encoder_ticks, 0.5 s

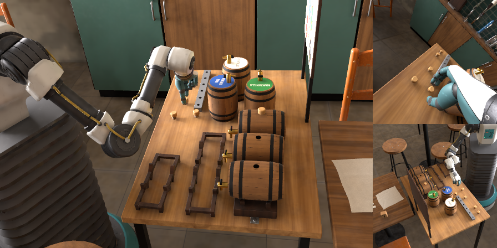R joints 18 35 112 54 -89 -20, 477 -312 120, -3 -2 -100, 79 61 -4, 36, tips 15 21 125, 24 72 125, 6 73 126, -10 40 66, -22 39 59. Torso joints 318. Base. Camera -405 -1150 918, 58 55 -60, 63 -77 -10
2249,2452,3321,2667,1033,1825,36,15,21,125,24,72,125,6,73,126,-10,40,66,-22,39,59,318,0,0,2048

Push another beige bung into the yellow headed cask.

2205,2297,3334,2536,1038,1752,36,15,21,125,24,72,125,6,73,126,-10,40,66,-21,40,58,318,0,0,2048
